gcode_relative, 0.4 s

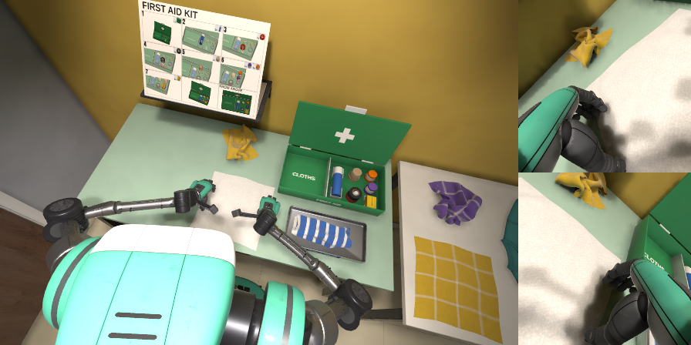R 421 -109 28, 0 1 -100, 100 1 0, 72, tips 15 4 125, 21 90 126, 4 91 125, -13 92 122, -28 93 108. L 424 127 28, 1 0 -100, -99 11 -1, 75, tips 15 0 125, 21 -89 126, 4 -91 126, -12 -92 121, -27 -93 108. Base. Camera 53 -128 1019, 48 7 -87, 24 -97 5

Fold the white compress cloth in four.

T1 G91 G1 X0.3 Y-0.2 Z-6.2 A0.0 B0.0 C0.0 S72.6
T2 G91 G1 X-0.4 Y-0.1 Z-6.8 A0.0 B0.0 C0.0 S72.4
T2 M100 (thumb) 0.1 -3.2 0.3
T2 M100 (index) 0.0 -2.1 0.0
